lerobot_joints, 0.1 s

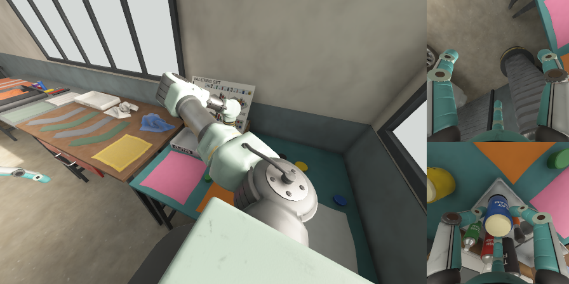R joints 100 21 116 100 66 70 24, 287 -602 114, 0 0 -100, 95 32 0, 43, tips 0 -30 146, 26 15 146, -25 15 146. L joints 106 14 -92 75 -115 118 -68, 550 45 347, 0 0 -100, 0 -100 0, 142, tips 0 82 147, 71 -41 147, -71 -41 147. Torso joints 442. Base. Head -60 42. Camera 69 -75 665, 37 -64 -67, -87 -50 0
{"right_j1.pos": 100.1, "right_j2.pos": 21.2, "right_j3.pos": 116.0, "right_j4.pos": 100.3, "right_j5.pos": 66.0, "right_j6.pos": 70.0, "right_j7.pos": 24.0, "right_grip.pos": 30, "right_thumb_x.pos": 0.0, "right_thumb_y.pos": -29.8, "right_thumb_z.pos": 146.0, "right_index_x.pos": 26.2, "right_index_y.pos": 15.0, "right_index_z.pos": 146.0, "right_middle_x.pos": -24.6, "right_middle_y.pos": 14.8, "right_middle_z.pos": 145.8, "left_j1.pos": 106.4, "left_j2.pos": 14.1, "left_j3.pos": -91.7, "left_j4.pos": 75.1, "left_j5.pos": -115.3, "left_j6.pos": 118.4, "left_j7.pos": -68.2, "left_grip.pos": 100, "left_thumb_x.pos": 0.0, "left_thumb_y.pos": 82.0, "left_thumb_z.pos": 146.6, "left_index_x.pos": 71.1, "left_index_y.pos": -41.0, "left_index_z.pos": 146.5, "left_middle_x.pos": -71.1, "left_middle_y.pos": -41.0, "left_middle_z.pos": 146.5, "t1.pos": 442.4, "forward.pos": 0.0, "left.pos": 0.0, "turn_left.pos": 0.0, "pan.pos": -60.0, "tilt.pos": 41.9}

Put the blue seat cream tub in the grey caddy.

{"right_j1.pos": 99.3, "right_j2.pos": 21.4, "right_j3.pos": 116.6, "right_j4.pos": 99.9, "right_j5.pos": 66.8, "right_j6.pos": 69.8, "right_j7.pos": 24.0, "right_grip.pos": 20, "right_thumb_x.pos": 0.0, "right_thumb_y.pos": -15.3, "right_thumb_z.pos": 140.6, "right_index_x.pos": 7.3, "right_index_y.pos": 4.2, "right_index_z.pos": 137.5, "right_middle_x.pos": -7.1, "right_middle_y.pos": 5.5, "right_middle_z.pos": 138.7, "left_j1.pos": 106.4, "left_j2.pos": 14.1, "left_j3.pos": -91.7, "left_j4.pos": 75.2, "left_j5.pos": -115.3, "left_j6.pos": 118.4, "left_j7.pos": -68.2, "left_grip.pos": 100, "left_thumb_x.pos": 0.0, "left_thumb_y.pos": 82.0, "left_thumb_z.pos": 146.6, "left_index_x.pos": 71.1, "left_index_y.pos": -41.0, "left_index_z.pos": 146.5, "left_middle_x.pos": -71.1, "left_middle_y.pos": -41.0, "left_middle_z.pos": 146.5, "t1.pos": 442.4, "forward.pos": 0.0, "left.pos": 0.0, "turn_left.pos": 0.0, "pan.pos": -60.0, "tilt.pos": 41.9}
